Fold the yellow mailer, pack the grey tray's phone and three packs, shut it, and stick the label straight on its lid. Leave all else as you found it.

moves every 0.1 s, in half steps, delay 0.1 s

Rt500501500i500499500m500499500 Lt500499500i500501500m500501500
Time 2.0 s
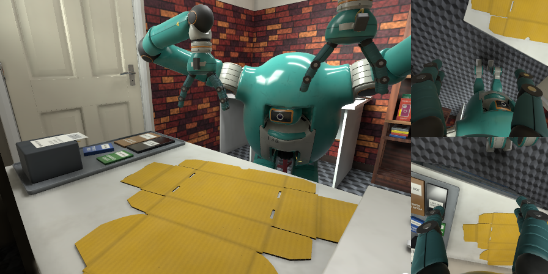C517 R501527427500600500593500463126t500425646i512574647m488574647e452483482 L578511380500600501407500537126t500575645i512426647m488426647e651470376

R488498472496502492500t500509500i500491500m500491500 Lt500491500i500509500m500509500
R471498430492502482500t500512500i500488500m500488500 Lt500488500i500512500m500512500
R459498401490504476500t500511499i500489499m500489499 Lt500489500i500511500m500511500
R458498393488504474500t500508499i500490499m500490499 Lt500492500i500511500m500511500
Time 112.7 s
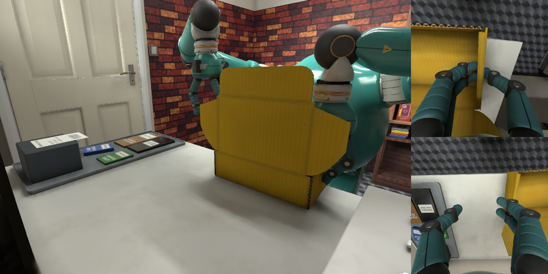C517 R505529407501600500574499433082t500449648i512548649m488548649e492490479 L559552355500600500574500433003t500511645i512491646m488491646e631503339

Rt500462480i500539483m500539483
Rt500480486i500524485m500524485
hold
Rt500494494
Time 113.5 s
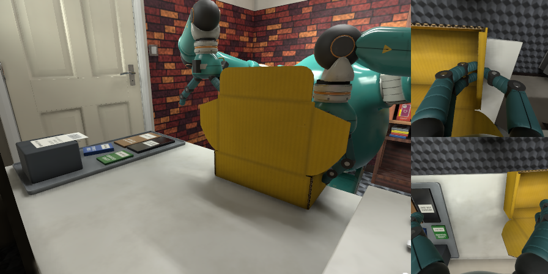C517 R505529407501600500574499433126t500399626i512601629m488601629e492490479 L559552355500600500574500433003t500511645i512491646m488491646e631503339

B529480507
B539474510
B545471511
B547470511
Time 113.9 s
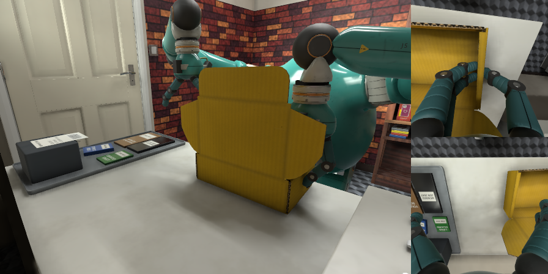C517 R491529402501600500576499435126t500398625i512601629m488601629e479490474 L546552351500600500576500434003t500511645i512491646m488491646e621503337

B544471511
B538474510
B529480507
B518488504
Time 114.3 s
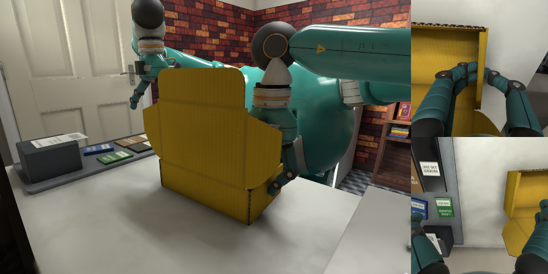C517 R471529394501600500578499437126t500398625i512601629m488601629e457490466 L528552345500600500578500437003t500511645i512491646m488491646e603503333

hold
hold
hold
hold
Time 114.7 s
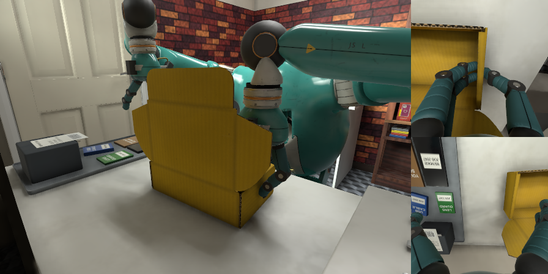C517 R469528393501600500578499437126t500398625i512601629m488601629e452490464 L526552344500600500578500437003t500511645i512491646m488491646e599503332

hold
hold
hold
R475516542500464502500t500502501i500498501m500498501 L478500504500502500500
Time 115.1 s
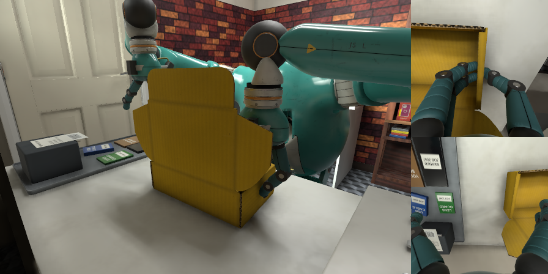C517 R469529393501600500578499437126t500398625i512601629m488601629e452490464 L526552344500600500578500437003t500511645i512491646m488491646e599503332

R451532583500430506500t500510509i500489507m500489507 L456500505500506500500
R436538603500416506500t500512510i500487508m500487508 L444500509500508500500
R441536599500414506500t500512510i500488508m500488508e476518612 L446500509500506500500
R443536597500414506500t500501501i500499500m500499500 L448500507500506500500
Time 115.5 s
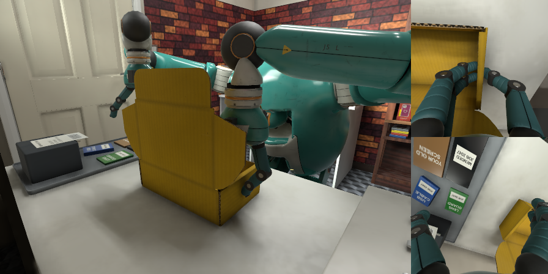C517 R457536412497600498599503490126t500409635i512589637m488589637e445495485 L515552345500600500575500434003t500511645i512491646m488491646e588504334

R441536599500414508500t500509506i500493504m500493504 L448500507500508500500
R441536599500414506500t500502502i500499501m500499501 L448500509498508500500
R443538597500416506500t500509505i500492505m500492505 L452500507498506500500t500482491i500514494m500515493
R453546583500428506500t500501501i500499501m500499501 L470500506t500494497i500505498m500505498
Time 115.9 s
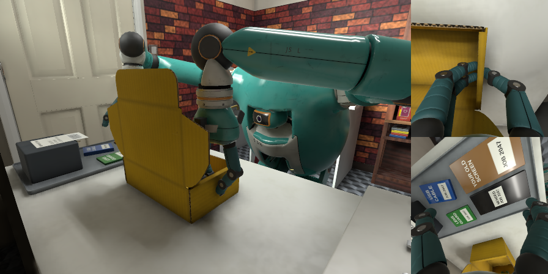C517 R445543431494600495589508544126t500414639i512586639m488586639e445497505 L505552347500600500572500430003t500511645i512491646m488491646e580504336

R463552563500444506500t500507503i500495502m500495502 L490500502t500501500i500499500m500499500
R479536536502468504500t500498499i500501499m500501499 Lt500502500i500498500m500498500
L500492498t500503500i500497500m500497500
R500500500 L500452498t500503500i500496500m500496500
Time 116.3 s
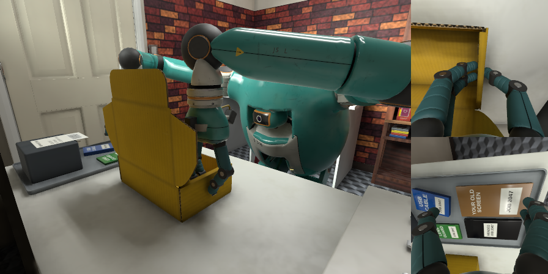C517 R439551442492599492569511571126t500417640i512582641m488582641e449498521 L503552347500600500571500430008t500514645i512489646m488489647e576505338

L506412496t500504500i500495500m500494500e502454508
Ri500501500m500501500 L534406489i500495500e528450498
L564422477e558452489
L586442469e582460483
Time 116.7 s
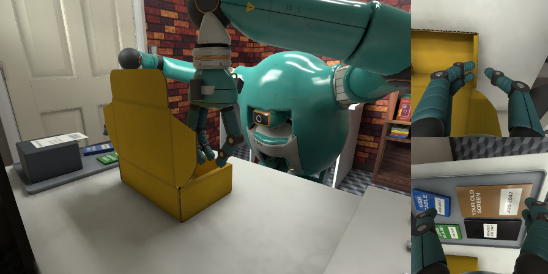C517 R439551442492599493570511571126t500415639i512584640m488585640e449497521 L508536345500600499571500430018t500518645i512484646m488483647e578497338

R500498500 L597454467m500499500e590472483
L601460466e596478487
L593462467
L558476479
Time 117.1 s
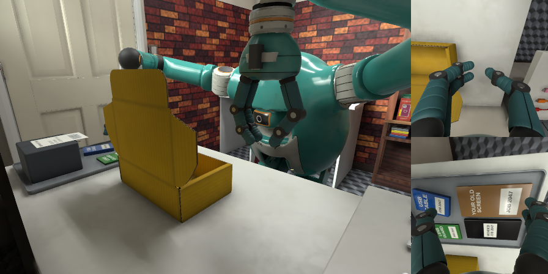C517 R439551442492599493570511571126t500415639i512585640m488585640e449497521 L528525338499600499571500430019t500519645i512482646m488482647e597490335

L520492492
hold
hold
R502510498
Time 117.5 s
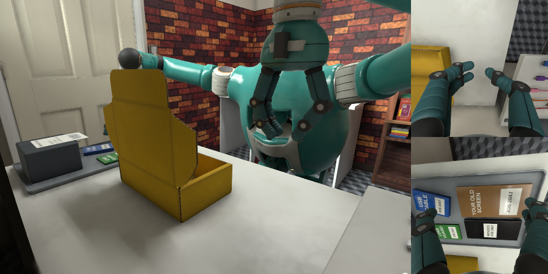C517 R439551442492599493570511571126t500415639i512585640m488585640e449497521 L533523336500600500571500430019t500519645i512482646m488482647e604489335

R502520498
R502526498
R502524496
R502514492
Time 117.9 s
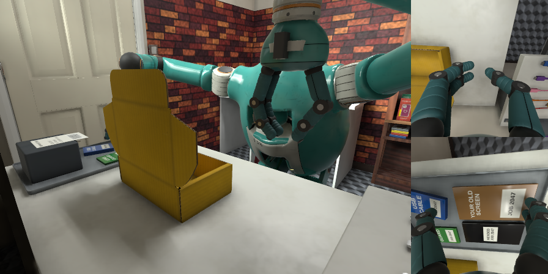C517 R439555442492599493570510571126t500415639i512585640m488585640e449498521 L533523336500600500571500430019t500519645i512482646m488482647e604489335

R502504488
R502502484
R502500484 L500502500
R500490490498500500500i500498501m500498501
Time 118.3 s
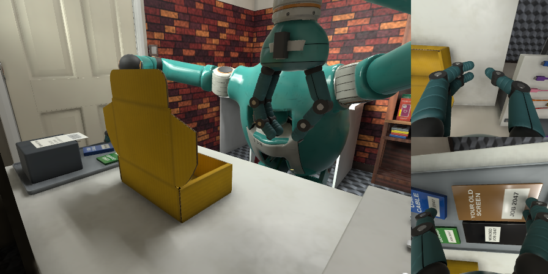C517 R440556439493600493570510571126t500415639i512586639m488586639e448500518 L533523336500600500571500430019t500519645i512482646m488482647e604489335

R500478496e502490500
R500470500e504484502
R500472500
R500482500
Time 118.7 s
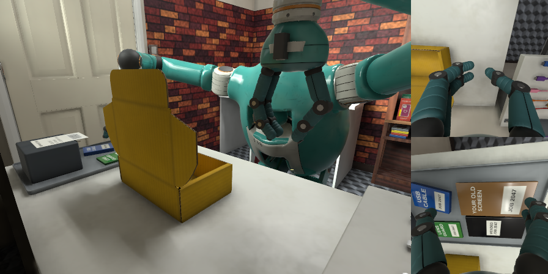C517 R440552438493599492570511571126t500414639i512584640m488584640e448498518 L533524336500600500571500430019t500519645i512482646m488482647e604489335

hold
hold
hold
R498514500t500497498i500504498m500504498
R496526502500502500500
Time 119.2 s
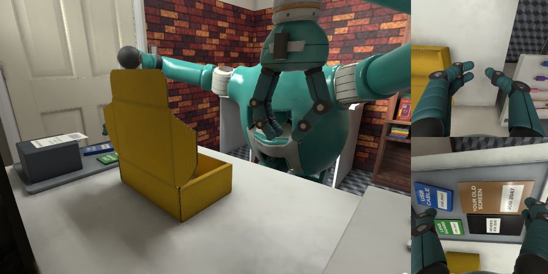C517 R440550439493599492570510571126t500414639i512584640m488584640e448497518 L533524336500600500571500430019t500519645i512482646m488482647e604489335

R496532502i500503498m500503498
R496530504
R486518506
R474506512
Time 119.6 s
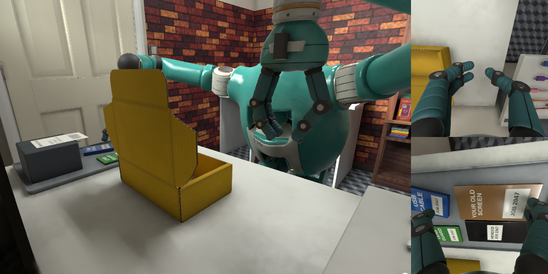C517 R439556439493599493570510570126t500412637i512588638m488588638e448499518 L533524336500600500571500430019t500519645i512482646m488482647e604489335

R468502514
R470500512
R482490508m500498501
R494478504
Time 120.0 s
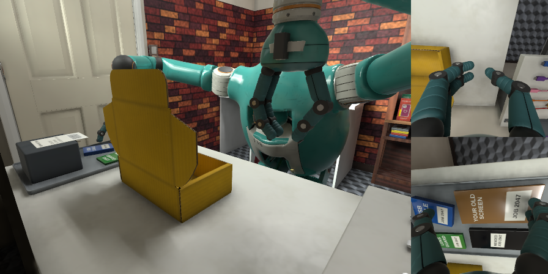C517 R433557441493600493570510570126t500411637i512589638m488589637e448499519 L533524336500600500571500430019t500519645i512482646m488482647e604489335

R500470500
R500472500
R500484498
R500494500
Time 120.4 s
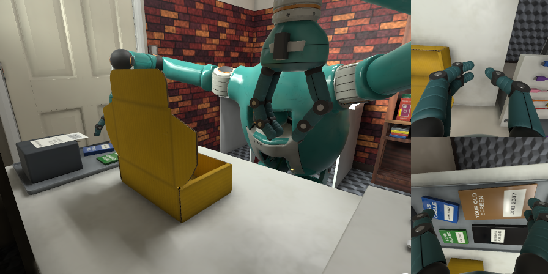C517 R432551442493599492570511570126t500411637i512588638m488588638e449498520 L533524336500600500571500430019t500519645i512482646m488482647e604489335

hold
hold
R506512498500496500500t500502501i500497501m500499501
R510522496500494500500t500509505i500492504m500493504
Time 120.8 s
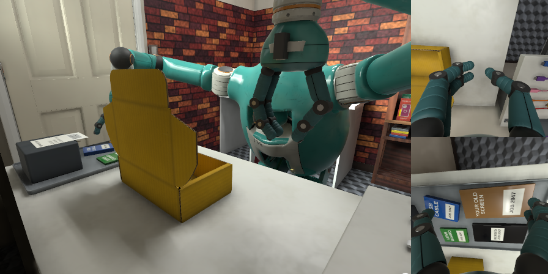C517 R432551442493599492570511571126t500411637i512588638m488588638e449498520 L533524336500600500571500430019t500519645i512482646m488482647e604489335

R512528498500492500500t500503501i500497501m500498501
R512526496500492500500t500509505i500492504m500492504
R514516492500494500500t500499500i500502500m500500501
R516506488t500506503i500496502m500494503
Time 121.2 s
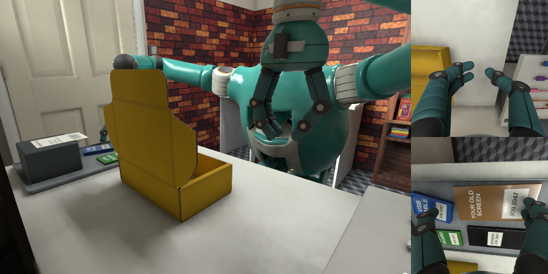C517 R435556441493599492566510574126t500419641i512582641m488583641e449499520 L533524336500600500571500430019t500519645i512482646m488482647e604489335

R518504484t500514506i500489505m500487506 L500500500
R516502484t500496498i500502499m500501499
R510492490t500491496
R502482494i500507497m500506497
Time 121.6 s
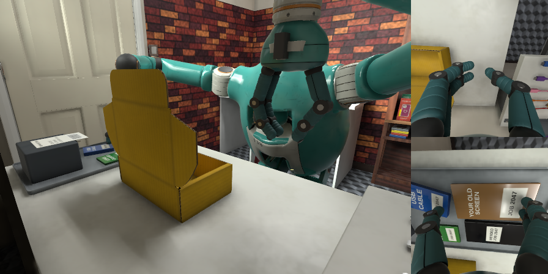C517 R439556438494600493565509575126t500422643i512581642m488581642e448500517 L533524336500600500571500430019t500519645i512482646m488482647e604489335

R500472498i500503499
R500472500m500501500
R500482502i500499500
hold
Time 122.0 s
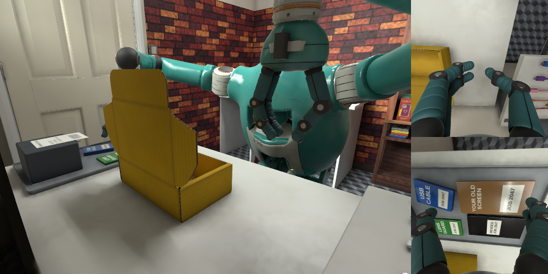C517 R439550438493599492565511575126t500414639i512585640m488585640e448498517 L533523336500600500571500430019t500519645i512482646m488482647e604489335

R500498500i500499500m500499500
hold
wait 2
R524512510510504492500
R544520521518506484500
